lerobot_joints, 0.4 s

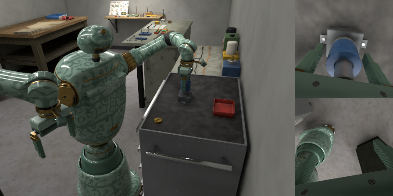R joints 35 131 -11 122 164 -106 52, 308 -417 152, -4 -1 -100, 0 -100 1, 110. L joints 139 60 -115 114 -106 111 -156, 444 297 80, 0 0 -100, 18 -98 0, 76. Torso joints 255. Base. Camera 879 -722 628, -49 72 -49, 84 54 -4
{"right_j1.pos": 35.5, "right_j2.pos": 130.6, "right_j3.pos": -10.7, "right_j4.pos": 122.4, "right_j5.pos": 164.5, "right_j6.pos": -106.1, "right_j7.pos": 51.6, "right_grip.pos": 100, "left_j1.pos": 139.3, "left_j2.pos": 60.3, "left_j3.pos": -114.6, "left_j4.pos": 114.1, "left_j5.pos": -106.0, "left_j6.pos": 111.1, "left_j7.pos": -155.9, "left_grip.pos": 69, "t1.pos": 255.0, "forward.pos": 0.0, "left.pos": 0.0, "turn_left.pos": 0.0}

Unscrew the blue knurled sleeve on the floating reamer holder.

{"right_j1.pos": 35.4, "right_j2.pos": 130.6, "right_j3.pos": -10.7, "right_j4.pos": 122.4, "right_j5.pos": 164.5, "right_j6.pos": -106.1, "right_j7.pos": 51.6, "right_grip.pos": 100, "left_j1.pos": 139.1, "left_j2.pos": 60.3, "left_j3.pos": -114.6, "left_j4.pos": 114.2, "left_j5.pos": -106.0, "left_j6.pos": 110.9, "left_j7.pos": -155.7, "left_grip.pos": 33, "t1.pos": 255.1, "forward.pos": 0.1, "left.pos": 0.0, "turn_left.pos": 0.0}
